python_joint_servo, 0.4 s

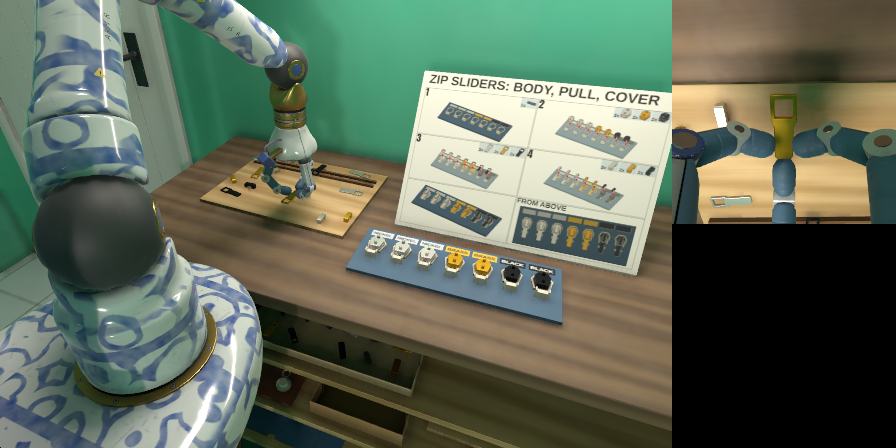R joints -43 42 -52 110 44 50 -89, 493 26 52, 0 0 -100, 55 84 0, 15, tips 0 -16 132, 14 8 132, -12 7 132. Torso joints 515. Base. Camera -166 -344 496, 76 33 -57, 39 -92 -2
arm.servo_j([-0.758, 0.731, -0.916, 1.927, 0.763, 0.877, -1.555])
arm.gripper.move(0.015)
arm.move_thumb(0.000, -0.016, 0.132)
arm.move_index(0.014, 0.008, 0.132)
arm.move_middle(-0.012, 0.007, 0.132)
torso.move(0.515)
base.move(0.000, 0.000, 0.000)

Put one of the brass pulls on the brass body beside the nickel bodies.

arm.servo_j([-0.714, 0.777, -1.032, 1.975, 0.839, 0.923, -1.229])
arm.gripper.move(0.011)
arm.move_thumb(0.000, -0.014, 0.132)
arm.move_index(0.012, 0.005, 0.131)
arm.move_middle(-0.011, 0.006, 0.131)
